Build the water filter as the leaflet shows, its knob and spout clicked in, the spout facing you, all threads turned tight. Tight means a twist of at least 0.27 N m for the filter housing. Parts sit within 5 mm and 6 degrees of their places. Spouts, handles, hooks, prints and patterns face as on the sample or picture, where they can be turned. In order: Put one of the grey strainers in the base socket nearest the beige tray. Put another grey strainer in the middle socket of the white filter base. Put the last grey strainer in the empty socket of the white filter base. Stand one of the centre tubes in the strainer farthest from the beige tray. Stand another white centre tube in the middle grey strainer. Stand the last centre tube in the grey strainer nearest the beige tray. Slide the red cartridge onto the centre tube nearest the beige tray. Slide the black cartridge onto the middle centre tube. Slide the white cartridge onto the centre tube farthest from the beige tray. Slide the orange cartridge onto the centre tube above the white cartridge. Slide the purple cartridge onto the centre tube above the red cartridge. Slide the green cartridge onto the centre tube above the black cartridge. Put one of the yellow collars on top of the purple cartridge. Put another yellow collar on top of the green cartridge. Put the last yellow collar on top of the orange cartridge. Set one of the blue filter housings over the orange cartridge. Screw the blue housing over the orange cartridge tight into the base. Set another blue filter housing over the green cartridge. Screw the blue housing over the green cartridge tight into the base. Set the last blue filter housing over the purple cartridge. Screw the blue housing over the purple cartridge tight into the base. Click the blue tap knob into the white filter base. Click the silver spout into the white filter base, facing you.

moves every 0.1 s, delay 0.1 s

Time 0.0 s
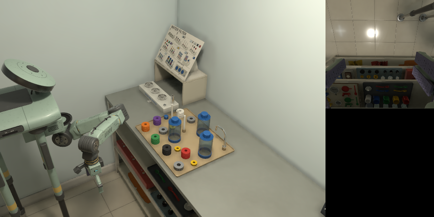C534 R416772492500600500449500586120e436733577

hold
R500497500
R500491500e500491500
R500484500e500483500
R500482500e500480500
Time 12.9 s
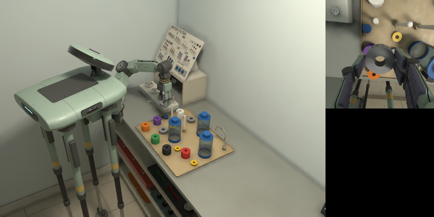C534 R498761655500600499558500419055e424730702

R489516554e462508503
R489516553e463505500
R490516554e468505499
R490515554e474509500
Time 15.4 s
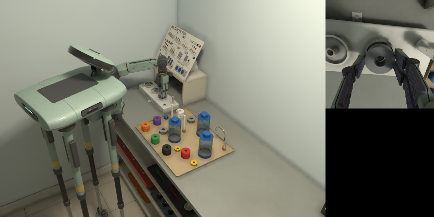C534 R496785716500600500558500419055e408742705

R500510500
R500506500
hold
hold
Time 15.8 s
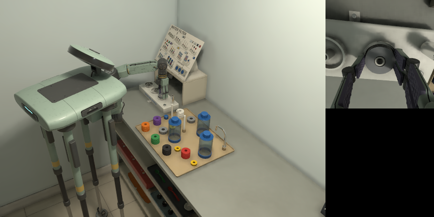C534 R496788716500600500558500419055e407743706

R500502500500501500512
hold
R500501500
R500499500
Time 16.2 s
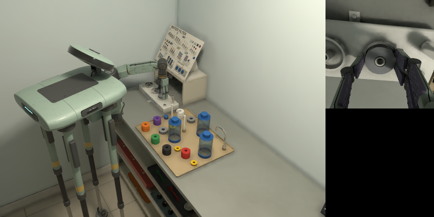C534 R495789716500600500558500418065e407744706

R500492500
R501483499e502490498
R505471494e506481496
R510461487e513477495
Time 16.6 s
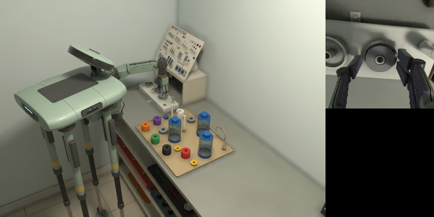C534 R496784716500600500558500418068e408739705

R518462478500500500503e521480496
R524469471e525482496
R530483465e529485496
R533495461e531489496
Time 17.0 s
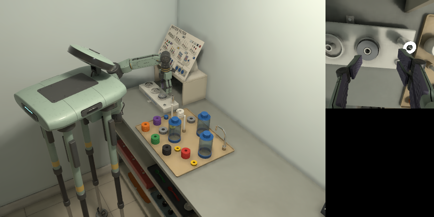C534 R505769704500600500558500418071e418732703

R535501458e534493496
R534502459e535496496
R534502458e537497494
R535503458e537496492
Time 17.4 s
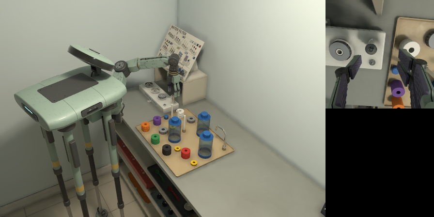C534 R518770689500600500558501418071e433729701

R534507459e537498491
R533512461e536502491
R531521463e534506491
R529527465e532508491
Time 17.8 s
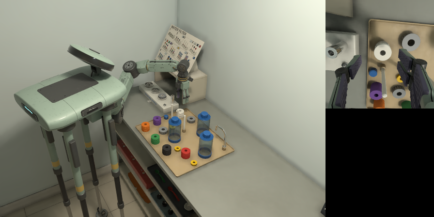C534 R532773672500600500558501418071e449729697

R526531469e528512493
R523530472e526513493
R517524479e518511495
R511516486e512507496
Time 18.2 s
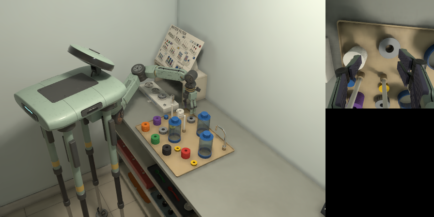C534 R542786660499600500558501418071e460734693

R505507494
hold
hold
R500500500
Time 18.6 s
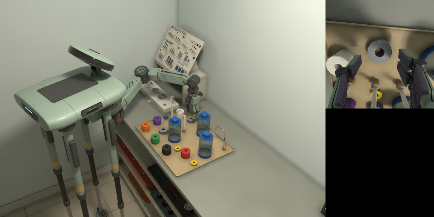C534 R544789657500600500558500418071e462735693

R500501500
R501504501
R501509501
R501516501
R501520501
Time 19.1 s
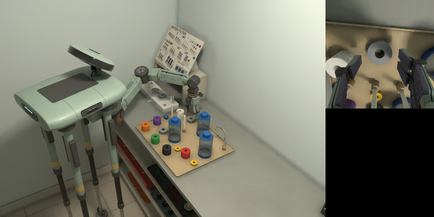C534 R545791658500600500558500418071e462737694

R501518501
R500513500499499499479e499504502
R500506500
R500502500500500500500
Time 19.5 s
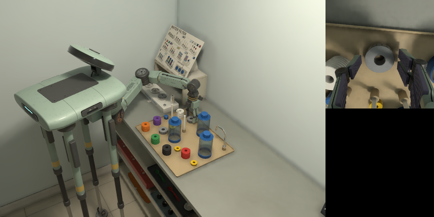C534 R545798658500600499558499419070e462739694

R500501500
hold
hold
hold
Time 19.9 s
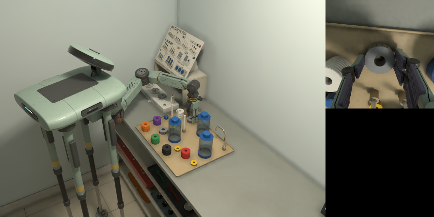C534 R545798658500600500558500418056e462739694

hold
R500493501
R498483502
R494469506
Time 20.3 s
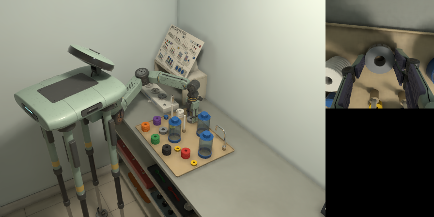C534 R545797658500600500558500418056e462738694

R489459512e486479500
R483457519
R477460524
R471467531e467488509
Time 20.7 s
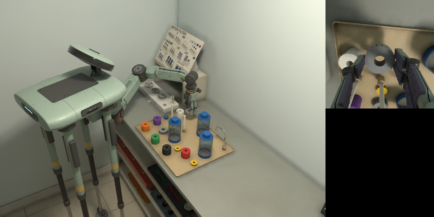C534 R539780664501600500558499418056e453731696

R467475535e463491510
R466480537e462493509
R465482536e462496508
R464485538e461497507
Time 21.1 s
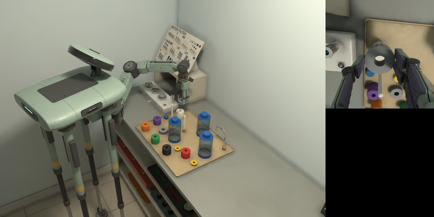C534 R526770678501600500558499418056e438728699

R463489539e461501507
R463495539e462505506
R463500539e463508505
R463503540e463509504
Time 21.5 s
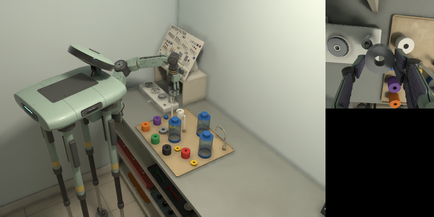C534 R510766694501600499558499418056e421730702

R463506539e465509503
R463509539e466512502
R464511539e468512500
R464513538e469512499
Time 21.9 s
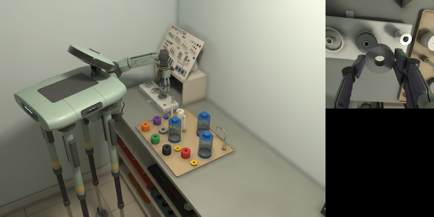C534 R493769713501600499558499418056e407734703

R463514539e470512498
R465514537e474512498
R467513535e477511497
R476509526e485508498
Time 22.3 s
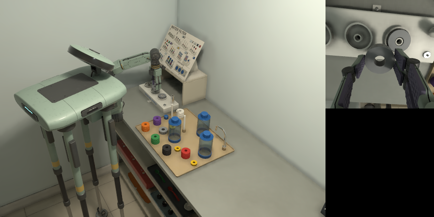C534 R478775728501600499558499418056e395740702

R484506517e490504498
R493503508
hold
hold
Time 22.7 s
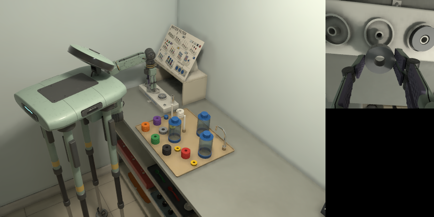C534 R474777733500600500558499418056e393741702

hold
R504500502
R508502506
R515504511
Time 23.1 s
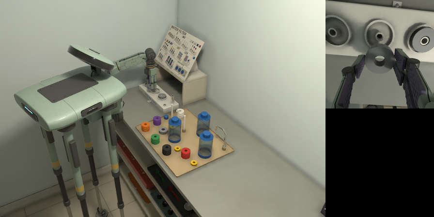C534 R475777734500600500558500418056e395741702

R519506514
R517507511
R510508507
R504510504
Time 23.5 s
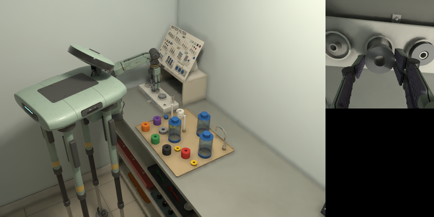C534 R482780739500600499558500418056e402743704

R502512501e498503500
R500514500
R500514500
R500513500
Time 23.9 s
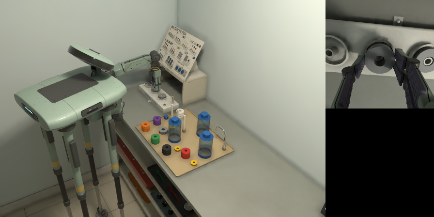C534 R482785739500600500558500418056e401745705

R500511500
hold
hold
R500501500
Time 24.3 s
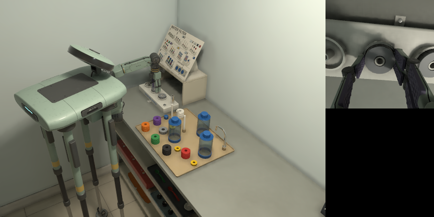C534 R482788739500600500558500418056e401746705

hold
R500501500500500500512
hold
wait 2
R500498500
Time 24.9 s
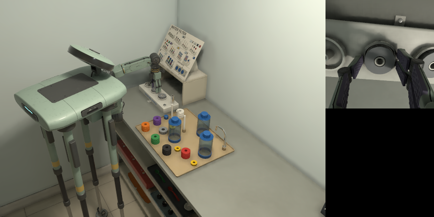C534 R482789739500600500558500419068e401747705

R500492500
R500485497
R501479486500502500500e498488497
R503479473500504500500e496486496
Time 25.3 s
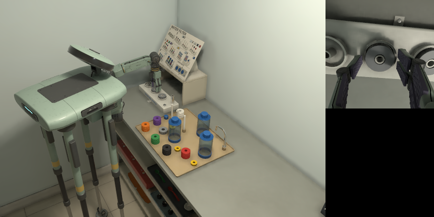C534 R482784738500600500558500418068e401744704

R506486460500506500500e495491497
R507496451500508500503e494498498
R507502446499509500503e495501499
R507503444499509500503e498499499
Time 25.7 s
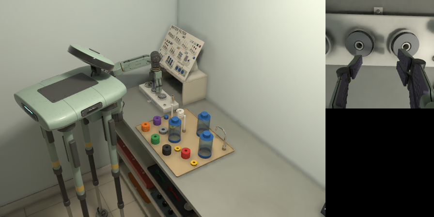C534 R485780718500600500548500412071e398742703

R507502445499508500500e502499500
R508503444499509500500e506499501
R508503445499509500500e510498502
R508502445499509500500e513496502
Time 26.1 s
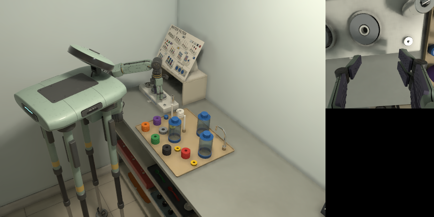C534 R487781698500600500538500408071e400740703

R507502445499508500500e516495502
R507503445499508500500e520495502
R508503446499509500500e524494502
R508503445499509500500e528492501
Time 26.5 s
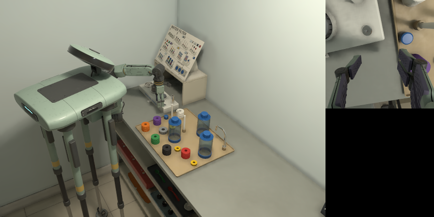C534 R491782672500600500525500403071e408738704

R508502445499509500500e532491500
R508502444499509500500e536490498
R508502445499509500500e539489496
R507503446499508500500e541489494
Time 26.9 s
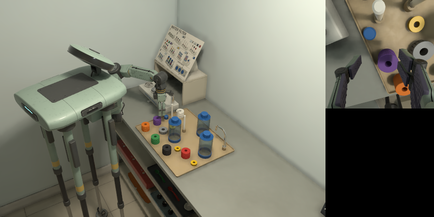C534 R494783652500600500514500401071e423733703

R507506447500508500500e543488492
R506511452500508500500e542491490
R505513465499506500500e532498493
R503512479e523510498
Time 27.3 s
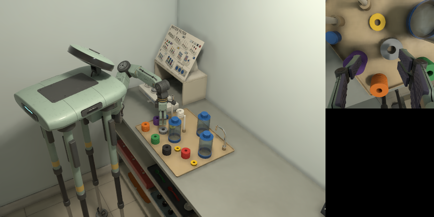C534 R496786631500600501502501400071e439729700

R502507491499501499500e512512502
Re504507502
hold
hold
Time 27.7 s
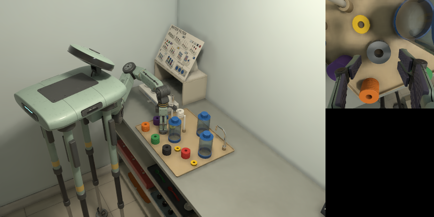C534 R497789628500600500501500400071e443732700

R500503500499502498500
R500507501499504495500
R500512501500506492500
R500515502500506491500
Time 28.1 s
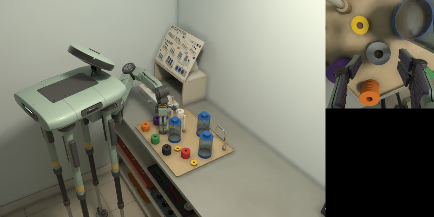C534 R497791628505600499497499400071e440735702

R499517501500504494500e490510505
R499517501500502497478e495506502
R500512500
hold
